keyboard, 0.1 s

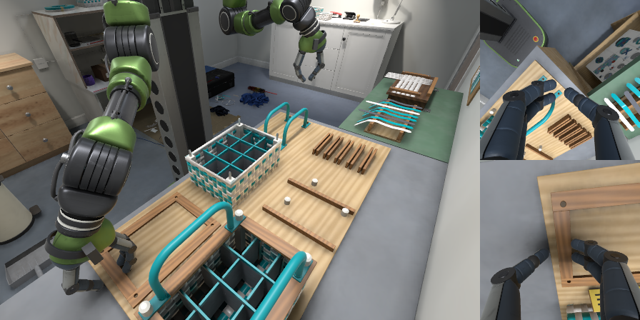R -262 447 206, 0 100 0, 65 0 76, 34, tips 0 -26 145, 12 25 146, -12 25 146. L 238 313 854, 0 100 0, 100 0 3, 12, tips 0 15 145, 12 -14 147, -12 -14 146. Base. Camera 1273, -2 64 77, 100 3 0

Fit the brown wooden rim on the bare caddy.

R> a8 s10 x1
